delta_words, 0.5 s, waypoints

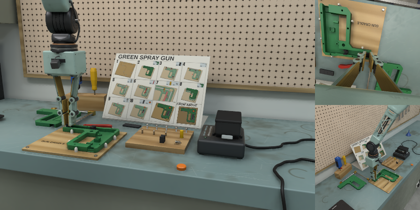R -316 296 988, 0 100 0, -97 0 26, 13. Camera 349, 0 24 97, 100 -1 0

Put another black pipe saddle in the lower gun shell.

R down 3 tipaway 0 open 15
